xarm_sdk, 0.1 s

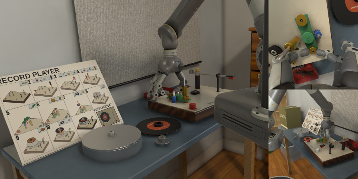R 547 122 75, 0 4 -100, 0 100 4, 18, tips 0 -23 158, 30 95 176, 0 18 160, -30 95 176. Base. Camera -485 604 390, 93 -28 -24, -31 -95 -9
arm.set_servo_cartesian([547.4, 121.8, 74.7, 177.9, 0.2, -179.9])
arm.set_gripper_position(103)
arm.move_thumb(0.0, -23.3, 157.8)
arm.move_index(30.3, 94.7, 176.1)
arm.move_middle(0.0, 18.4, 159.9)
arm.move_ring(-30.3, 95.3, 175.9)
base.move(0.0, 0.0, 0.0)

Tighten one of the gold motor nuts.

arm.set_servo_cartesian([546.8, 122.0, 73.8, 177.9, 0.2, -180.1])
arm.set_gripper_position(139)
arm.move_thumb(0.0, -27.3, 157.8)
arm.move_index(30.3, 94.6, 176.1)
arm.move_middle(0.0, 22.4, 159.9)
arm.move_ring(-30.3, 94.9, 176.1)
